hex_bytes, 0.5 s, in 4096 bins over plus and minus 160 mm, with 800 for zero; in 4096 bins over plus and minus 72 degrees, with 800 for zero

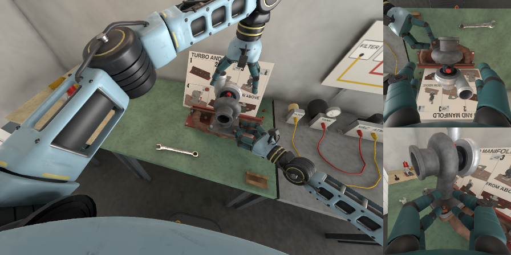R 190 457 320, -58 17 80, 81 1 59, 19, tips 19 -18 131, 19 17 131, -19 17 131, -19 -17 131. L 136 285 385, 0 100 1, -96 -1 29, 112, tips 19 66 131, 19 -66 131, -19 -66 131, -19 66 131. Base. Head 11 54. Camera 633, 0 81 59, 100 0 0

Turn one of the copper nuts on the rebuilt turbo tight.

82070D896800800800D528008008008008008008008008008008147FA7F1806808800800800000800800800800800800800800800800800800800800800800800
